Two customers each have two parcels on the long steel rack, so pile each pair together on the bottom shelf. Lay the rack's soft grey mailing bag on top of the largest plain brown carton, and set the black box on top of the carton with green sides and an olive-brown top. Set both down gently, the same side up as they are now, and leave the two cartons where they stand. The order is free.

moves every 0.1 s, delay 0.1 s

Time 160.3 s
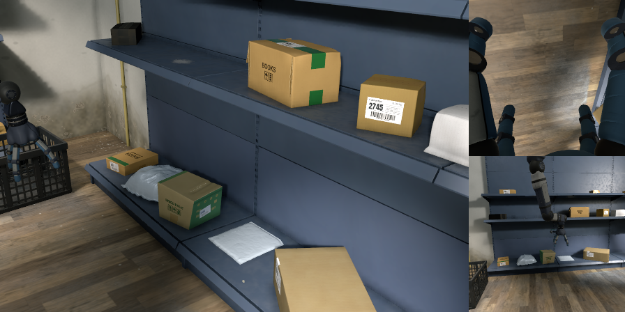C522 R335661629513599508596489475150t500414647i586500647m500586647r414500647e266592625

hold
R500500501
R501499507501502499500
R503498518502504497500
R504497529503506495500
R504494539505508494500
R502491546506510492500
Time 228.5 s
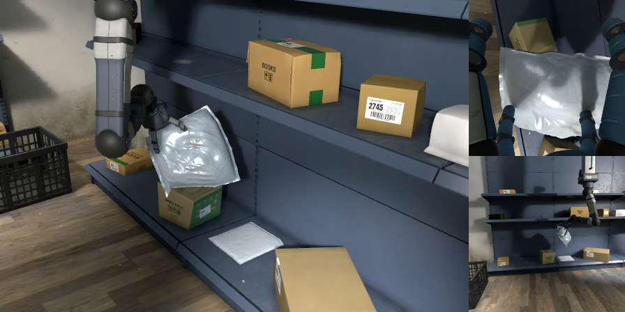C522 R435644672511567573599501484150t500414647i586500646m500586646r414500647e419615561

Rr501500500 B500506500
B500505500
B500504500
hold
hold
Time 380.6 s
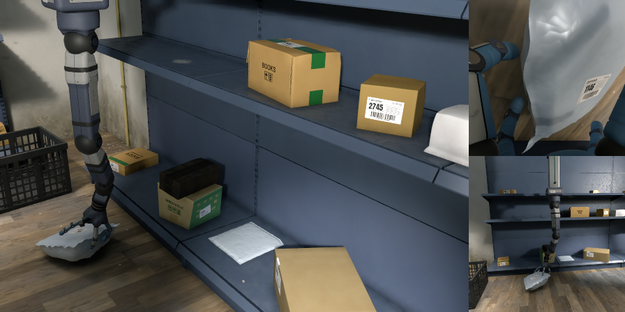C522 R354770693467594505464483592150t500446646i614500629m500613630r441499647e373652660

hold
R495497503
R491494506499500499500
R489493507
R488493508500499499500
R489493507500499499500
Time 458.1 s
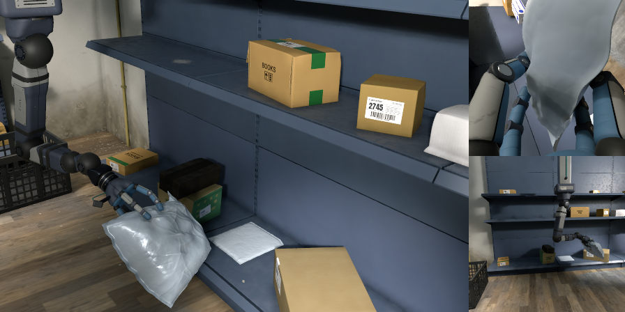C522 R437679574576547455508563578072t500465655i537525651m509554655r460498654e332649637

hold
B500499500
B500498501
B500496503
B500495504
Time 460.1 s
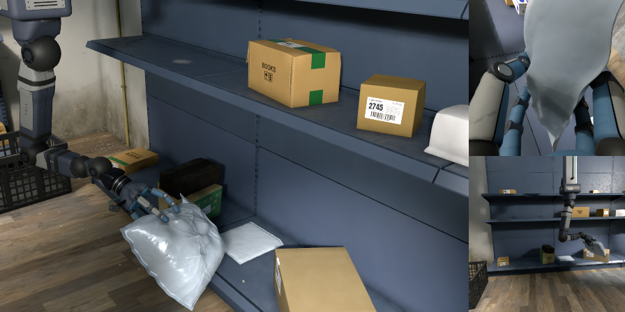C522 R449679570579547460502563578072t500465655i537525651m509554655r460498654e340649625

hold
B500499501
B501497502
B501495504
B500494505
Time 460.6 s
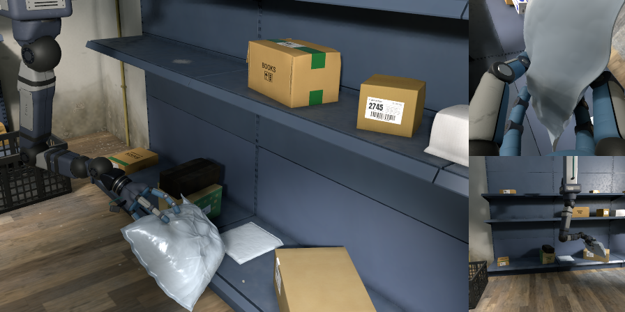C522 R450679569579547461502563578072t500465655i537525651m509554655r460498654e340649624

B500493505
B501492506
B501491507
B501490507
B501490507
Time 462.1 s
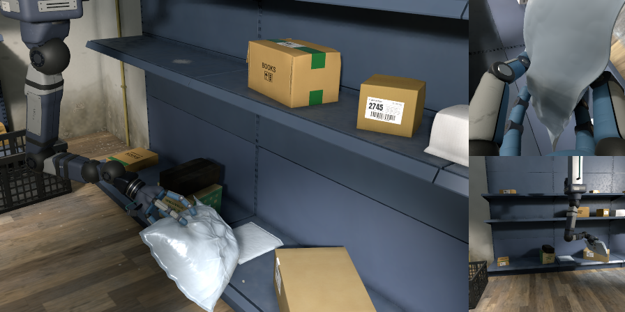C522 R462679566582547466497563578072t500465655i537525651m509554655r460498654e349649613

B500499501
B500498502
B501497503
B501495504
B501493505
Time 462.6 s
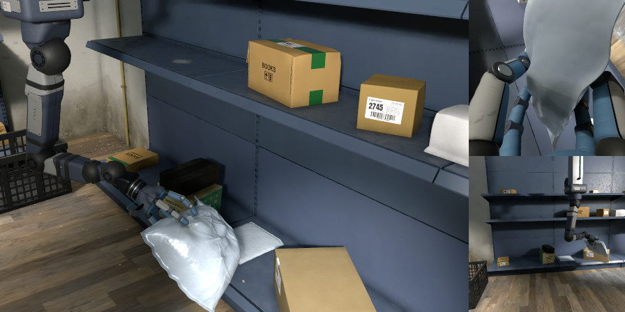C522 R463679566582547467496563578072t500465655i537525651m509554655r460498654e350649613

B500492505
B500492506
B501491507
B501490508
B501490508
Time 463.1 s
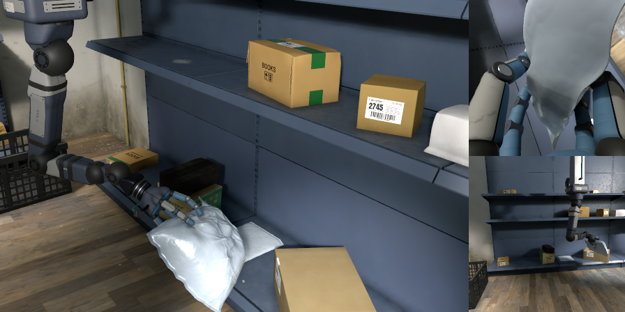C522 R467679565583547468494563578072t500465655i537525651m509554655r460498654e353649609

B501490507
B501490507
B501491507
Rr520502496 B501492506
B500493505
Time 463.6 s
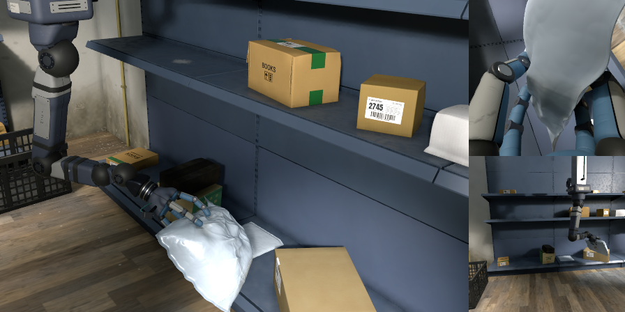C522 R473679564584547471492563577072t500465655i537525651m509554655r460498654e357649605

B500494505
B500495504
B500496502
B500498501
hold
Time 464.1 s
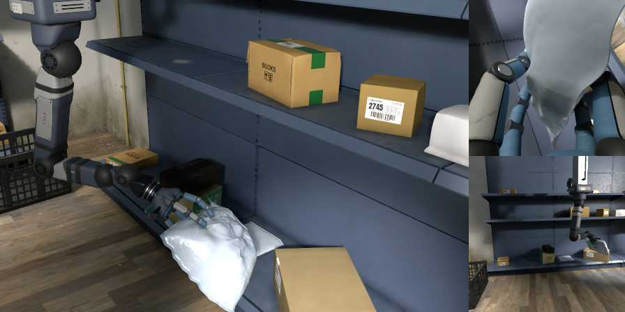C522 R475679564584547472491563577072t500465655i537525651m509554655r461498654e359649603

B501499501
B501497502
Rr520502496 B500495504
B500494505
B501493505
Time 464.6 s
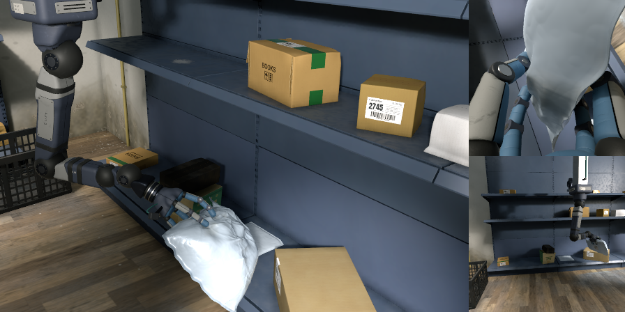C522 R477679564584547473490563577072t500465655i537525651m509554655r461497654e360649602

B501492506
B501491507
B500490507
B500490507
Rr520503495 B501490508
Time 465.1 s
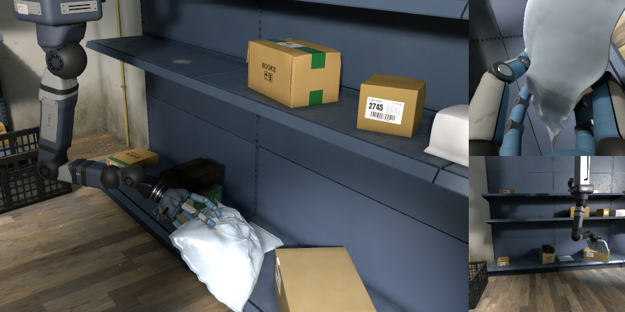C522 R481679563585547475488563577072t500465655i537525651m509554655r462497654e364649598

B501490508
B501490507
B501491506
B501492506
B501493506
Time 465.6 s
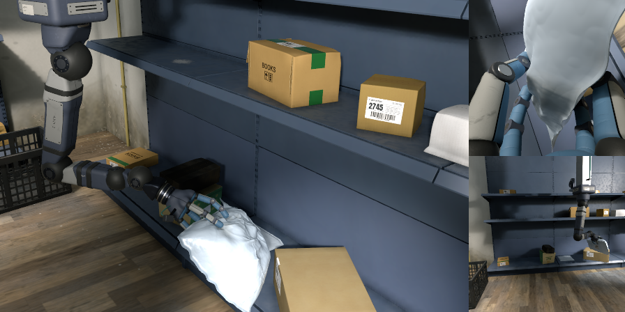C522 R487679563585547477486563577072t500465655i537525651m509554655r463498654e368649595

B500494505
B500496503
B500497502
hold
hold
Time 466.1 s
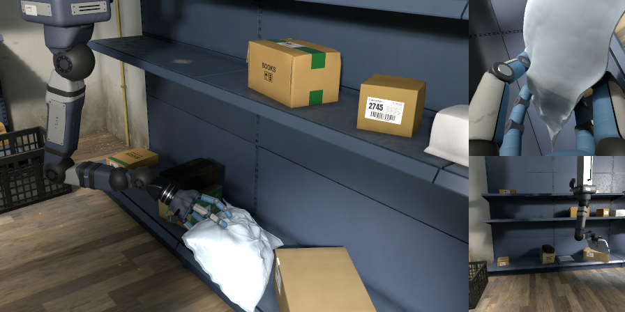C522 R489679563586547478485563576072t500466655i537525651m509554655r463498654e370649593

B500499501
B500497503
B501495504
B501493504
B501492505
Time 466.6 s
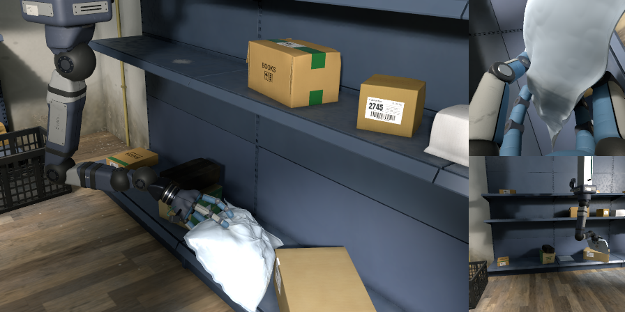C522 R490679563586547479485563576072t500466655i537525651m509554655r463498654e371649592

B500492506
B500491507
B501490507
B501490508
B501490508
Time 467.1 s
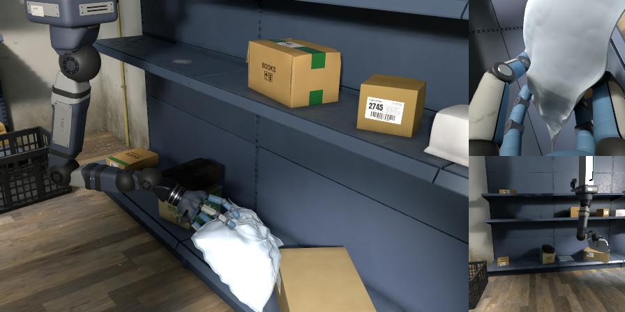C522 R495679562586547481483563576072t500466655i537525651m510554655r463498654e375649589

B501490507
B501491507
B501492507
B501492506
B500493505
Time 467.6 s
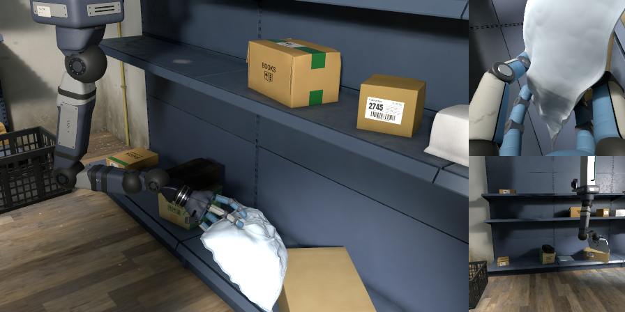C522 R500679562587547484481563575072t500466655i537525651m509554655r463498654e379649585

B500495504
B500496503
hold
hold
B500499501
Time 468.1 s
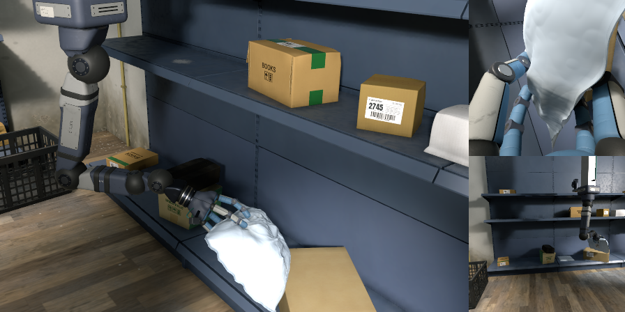C522 R502679562587547485480563575072t500466655i537525651m510554655r463498654e382649583

B501497502
B501496503
B500495504
B500493505
B501492506
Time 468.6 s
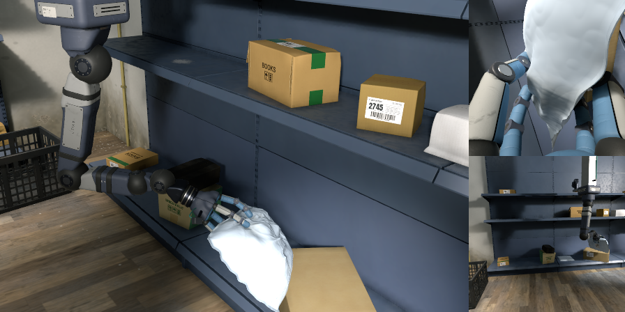C522 R504679563587547486479563575072t500466655i537525651m510554655r463498654e383649583

B501491506
B501490507
B501490507
B501490508
B500490508
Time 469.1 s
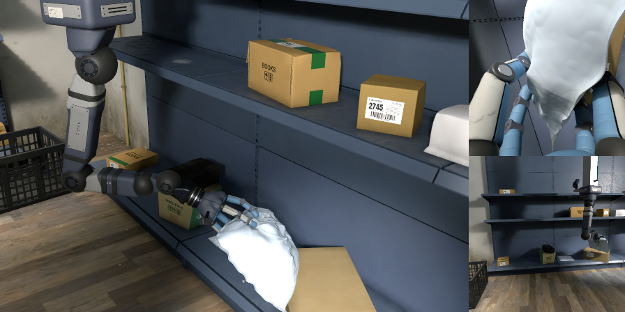C522 R509679562588547488477563574072t500466655i537525651m510554654r463498654e387649580

B500491507
B501491506
B501492506
B501493506
B501494505
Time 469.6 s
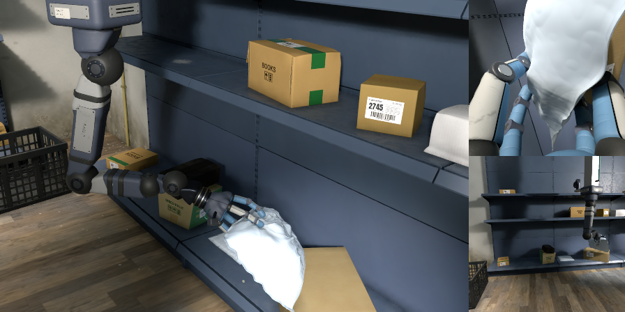C522 R514679563588547490475563574072t500466655i537525651m510554654r463497654e392649577

B500495503
B500497502
hold
hold
B500498501
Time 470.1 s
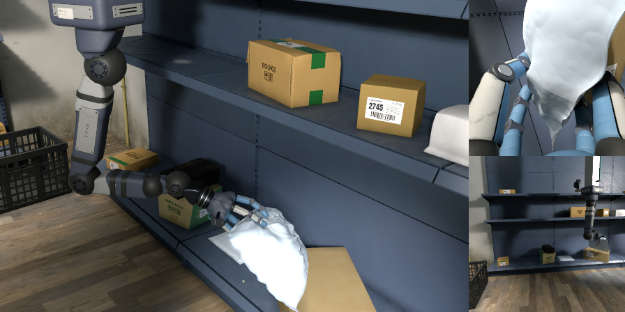C522 R515679563588547491474563574072t500466655i537525651m510554654r463497654e394649575

B500496503
B500495504
B501494505
B501492505
B501491506
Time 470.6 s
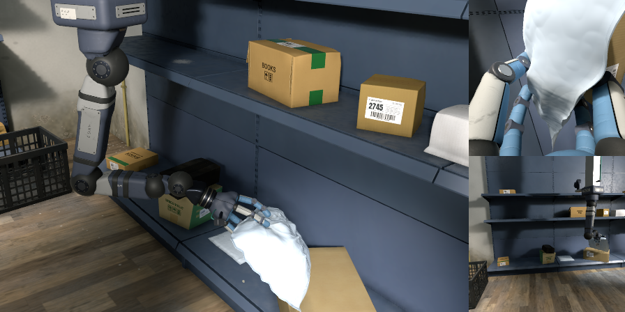C522 R518679563588547492473563573072t500466655i537525651m510554654r463497654e395649574

B500491507
B501491507
B501490507
B501490508
B501490508
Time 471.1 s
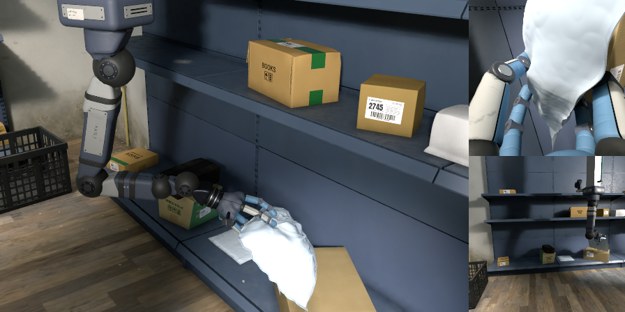C522 R523679564588547494471563573071t500466655i537525651m510554654r463497654e400649572

B501491507
Rr519503496 B500492506
B500493505
B501493505
Rr519503495 B501495504
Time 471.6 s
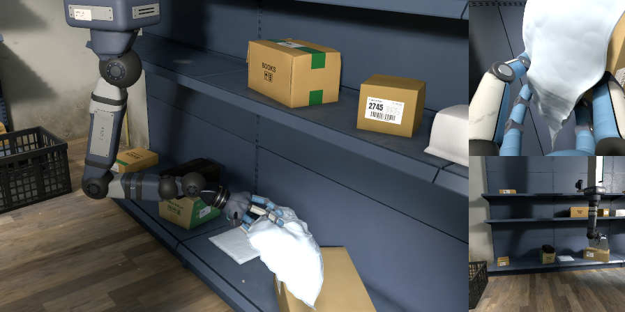C522 R527679564588547497470563572071t500466655i537525651m510554654r464497654e404649569

Rr520503495 B500497503
hold
B500499500
B500498501
B500497502
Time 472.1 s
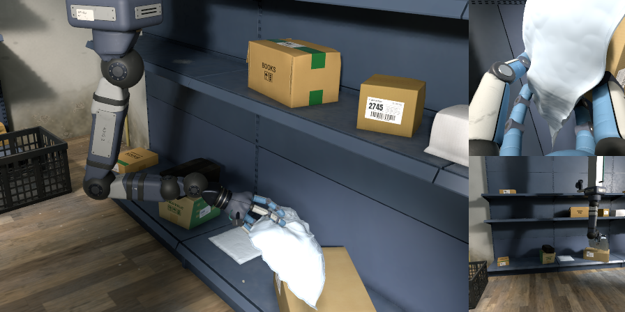C522 R528679564588547497469563572071t500466655i537525651m510554654r465497654e406649568

B501495503
B501494504
B500493506
B500492507
B501491507
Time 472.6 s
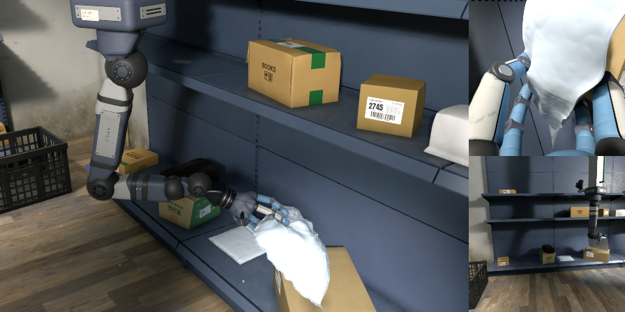C522 R531679565588547499468563571071t500466655i537525651m510554654r465497654e409649567

B501490507
Rr519503495 B501490507
B501490507
B501490507
B501490507
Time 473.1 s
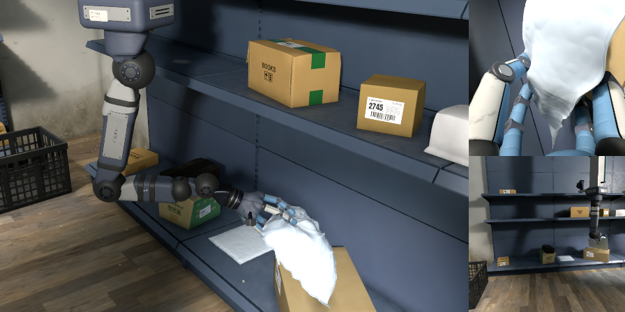C522 R536679566588547501466563570071t500466655i537525651m510554654r465497654e414649564

B501491507
B500493506
B500494505
B500495504
B501496503
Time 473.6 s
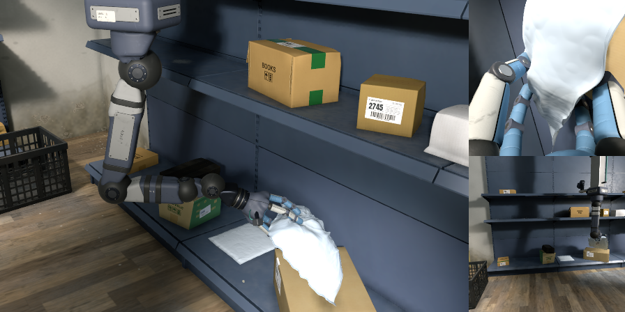C522 R540679567588547503464563569071t500466655i537525651m510554654r465497654e418649562

hold
hold
R499499500
hold
hold
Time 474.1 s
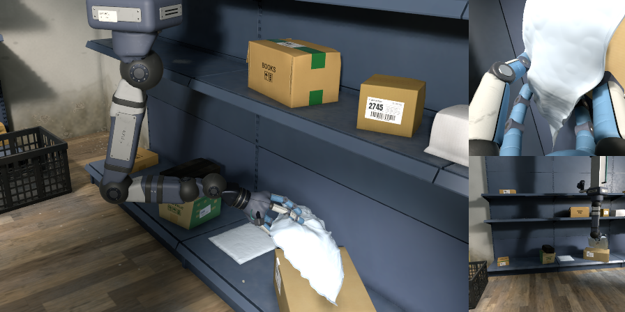C522 R541679567588547504464563569071t500466655i537525651m510554654r465496654e419649562

R501500500500500500500r519504495
R499502500500500499500
R492508500500500494500
R485516500500500488500r519504495
R482520499501500487500
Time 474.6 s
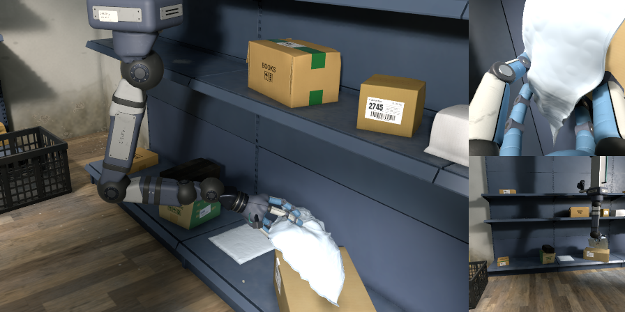C522 R539681567591542503467564569071t500466655i537525651m510554654r466496654e417649562

R484520499501500488500
R490518500500500490500r519504495
R493517500500500492500r519504495
R494518499501500493500
R495517500501500493500r519504495
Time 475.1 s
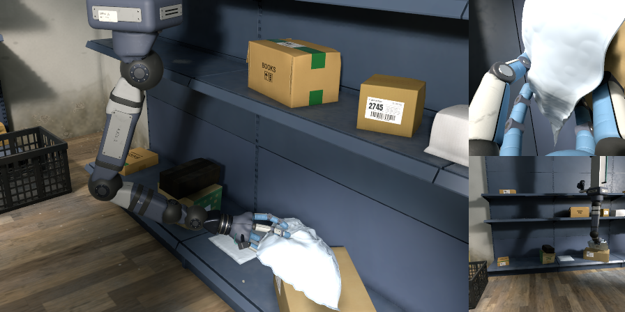C522 R532692566597526504479568570071t500467654i537525651m510554654r467496654e411647562

R497510501
R500503500500500498500r519504495
hold
Rr519504495
Ri480485498
R500499500
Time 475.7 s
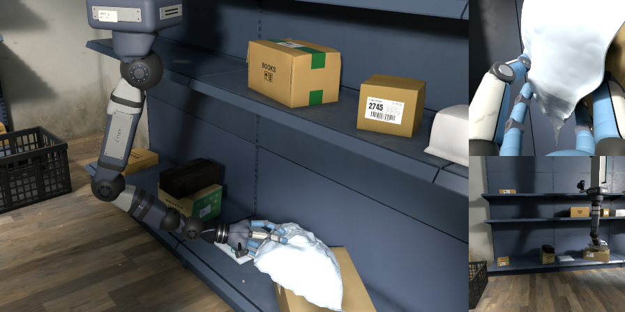C522 R531696566598521504482569570070t500467654i538525651m510554654r468496654e413648562

Rr519504494
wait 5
R501508500500500499500
R502516499
R504519499500500498500
R504520500i480485498
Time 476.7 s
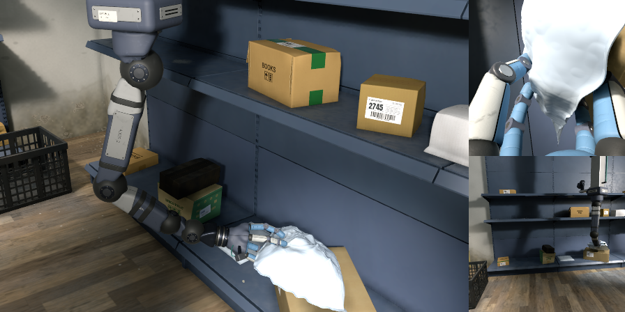C522 R531699566598520504483569570070t500467654i539525651m510553654r469496653e415648562

R503520500500501499500
R502520500500501499500i480485498
R502519500501500499500
R503517500i480485498m491479499
R503516500
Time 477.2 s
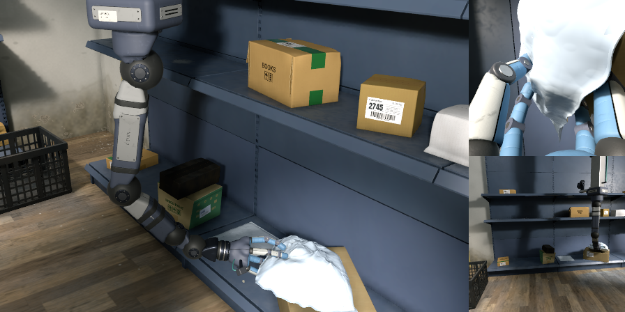C522 R533710566599516503487570570068t500468654i540525651m509552655r469496653e425651562

R501516500500500501500i480485498
R501515500m491479498
R502514501
R502514501
R501514501m491479498
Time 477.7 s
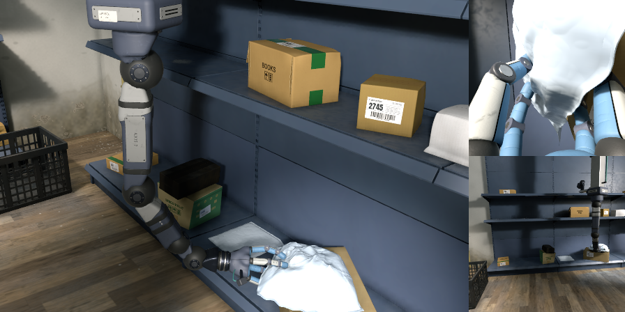C522 R533717566599514503488570570065t500469654i539525651m509550655r470496653e435652563

R501513501
R502511501
R502508501501500503500
hold
hold
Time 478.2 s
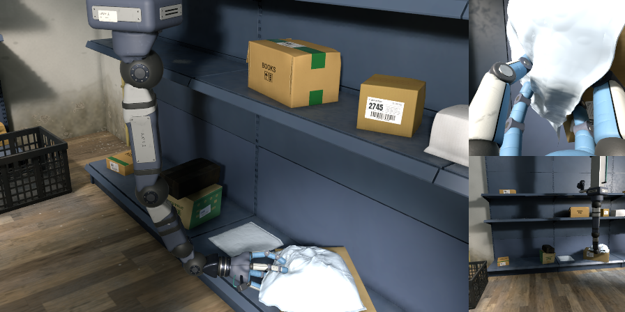C522 R533721566599512503489570570065t500469654i539524651m507549655r471495652e443652563

hold
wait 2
Rt500515494i493486500m493492499r506506498
Rt500489497i508486501m493516499r492506499
Rt500488497i521486502m493521498r480506502
Rt500468499i521486502m492521497r480506502
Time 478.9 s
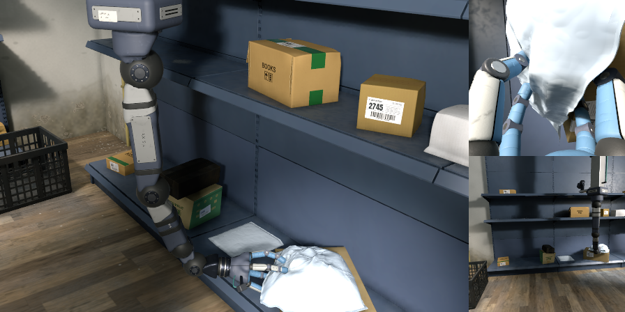C522 R533721566599513503489570570087t500457653i547523651m508560654r464494652e444652563

Rt500468496i521486499m493520494r480506500
Rt500469494i520486497m497518494r479502499
R500501500t500469489i520488495m499516493r479501497
Rt500477491i520492493m500515493r480500496
Rt500483492i519496492m500513493r480500494
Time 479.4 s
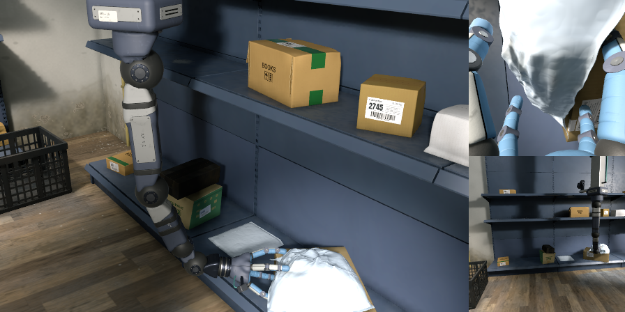C522 R534722566599515503487570571150t500409644i582503649m500589646r432500652e443652563

Rt500488493i516498491m500513492r480500493
Ri514499491m500511492r482500492
Rt500497498i512499492m500511492r484500492
Rt500501500i514500490m500511491r486500492
Rt500502501i511500491m500509492r489500493
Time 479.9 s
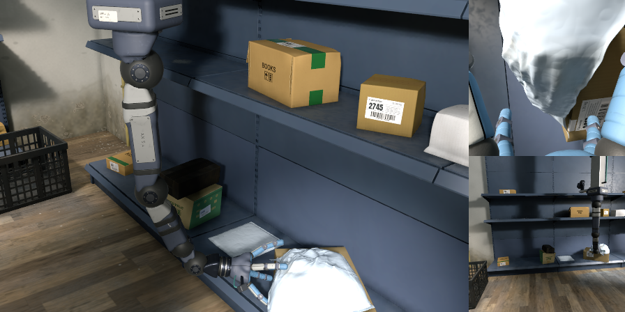C522 R534722566599515503487570571150t500394636i605500636m500607635r405500642e442652563

hold
R501501500r497500498
hold
hold
hold
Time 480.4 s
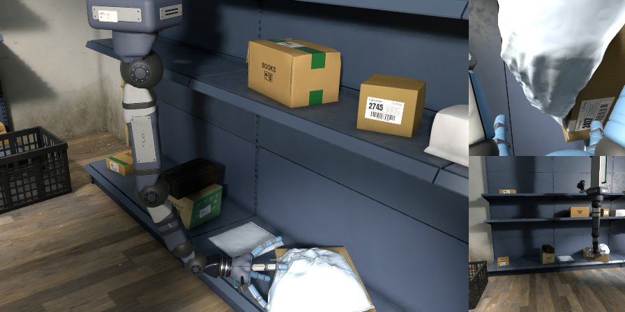C522 R534723566599516503487570571150t500396637i614500629m500612630r396500637e443652563

hold
B499503500
B495511500
B489523500
B483535500
B479545500
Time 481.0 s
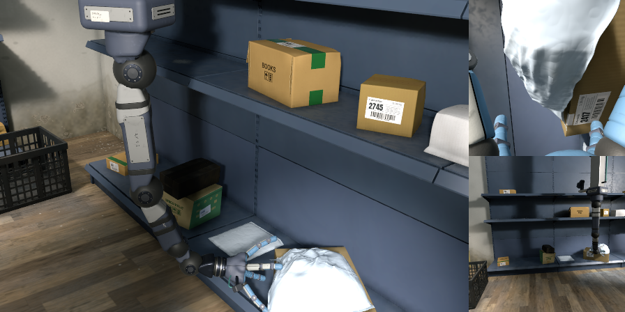C522 R528722566599515503487570571150t500396637i614500629m500612630r396500637e438652563

B476551500
B474555500
B474555500
B476552499
B478547499
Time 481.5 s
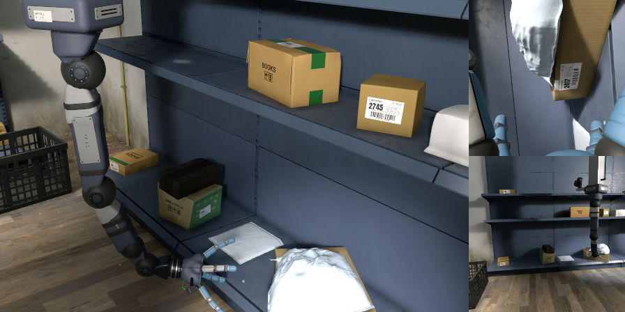C522 R494723564599516503487570571150t500396637i614500629m500612630r396500637e407652561

B481539500
B486529500
B492517500
hold
hold
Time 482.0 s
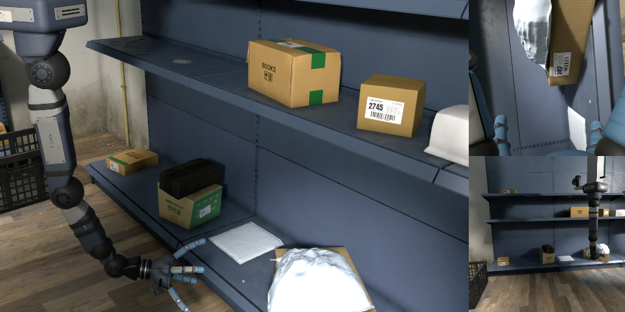C522 R475723563599516503487570571150t500396637i614500629m500612630r396500637e386652560

hold
hold
hold
hold
hold
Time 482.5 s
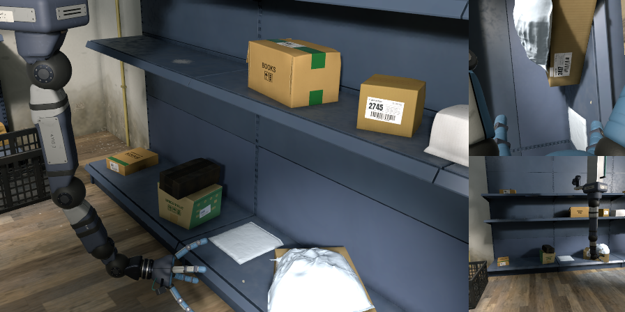C522 R476723563599516503487570571150t500396637i614500629m500612630r396500637e386652560

hold
hold
hold
hold
hold
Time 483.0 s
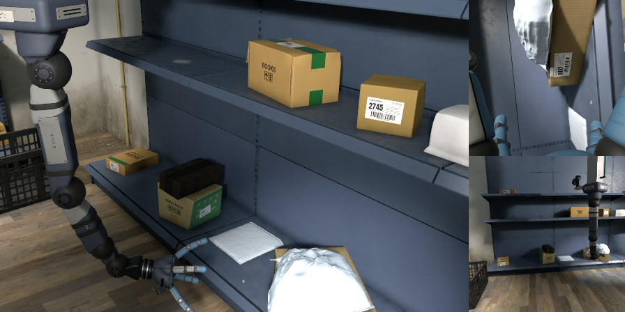C522 R477723563599516503487570571150t500396637i614500629m500612630r396500637e386652560

hold
hold
hold
hold
hold
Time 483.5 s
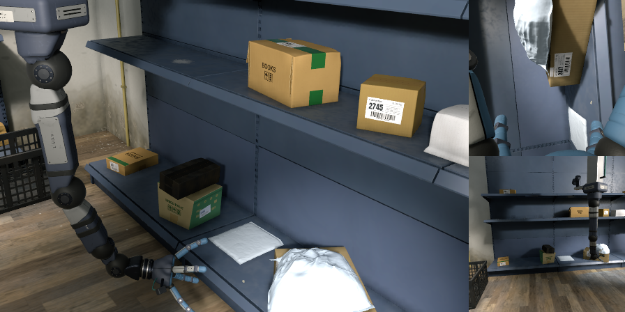C522 R477723563599516503487570571150t500396637i614500629m500612630r396500637e386652560

done
